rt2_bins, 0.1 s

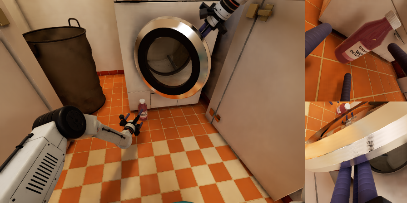R 750 -315 613, 42 38 -83, 27 82 51, 13. L 815 -13 94, 90 -39 -20, -4 -53 85, 116. Camera 138 -15 797, 75 -12 -65, -16 -99 0

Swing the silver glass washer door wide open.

0 116 141 130 133 136 129 226 128 128 128 128 128 128 0
